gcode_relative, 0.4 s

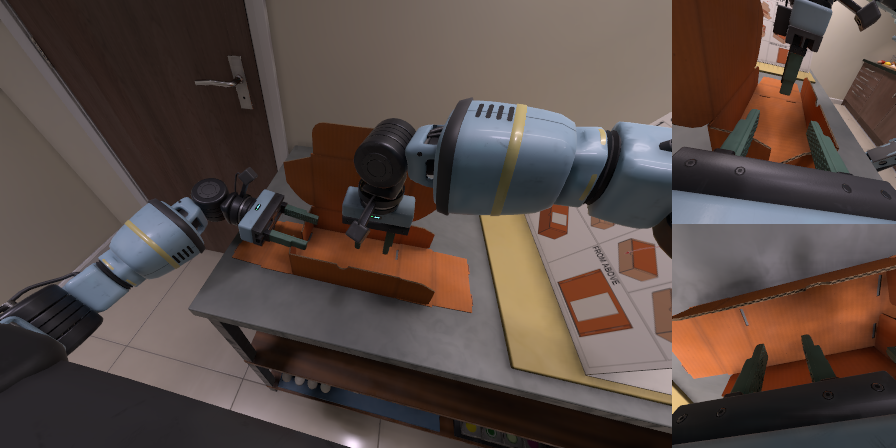R 519 21 894, 5 0 -100, 2 100 0, 44. L 524 157 892, -4 -99 -17, -100 4 -1, 60. Base. Head 13 47. Camera 197 19 1287, 67 16 -73, 23 -97 0

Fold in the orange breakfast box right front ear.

T1 G91 G1 X-35.5 Y-45.2 Z29.3 A0.2 B-1.1 C0.0 S9.5
T2 G91 G1 X0.0 Y0.0 Z0.0 A0.0 B0.0 C0.0 S60.7
